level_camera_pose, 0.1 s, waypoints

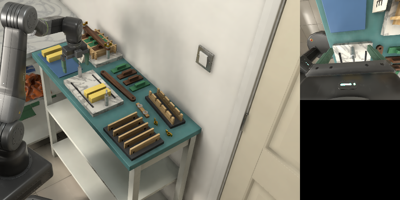R -276 1157 1517, 0 100 0, 79 0 61, 110. Base. Camera 1234, 5 66 75, 100 -7 0
R431789629500600500579500561110 B500500500

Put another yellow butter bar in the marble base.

R426789635500600499580500560110
